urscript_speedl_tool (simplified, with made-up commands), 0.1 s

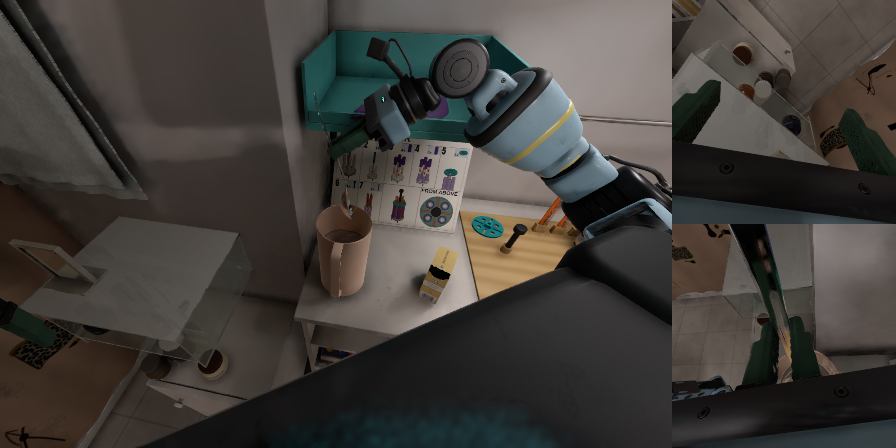R 0 231 416, -81 59 3, 3 -1 100, 12. L -454 362 120, 0 100 0, -93 0 -37, 110. Base. Camera 643, 0 71 70, 100 0 0

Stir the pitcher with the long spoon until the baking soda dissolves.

right: speedl(in_tool([0.003, -0.002, -0.006, 0.00, 0.00, 0.00]), a=5)
right: rq_move(254)
left: speedl(in_tool([0.000, 0.000, 0.000, 0.00, 0.00, 0.00]), a=5)
left: rq_move(0)
set_base([0.000, 0.000, 0.00])
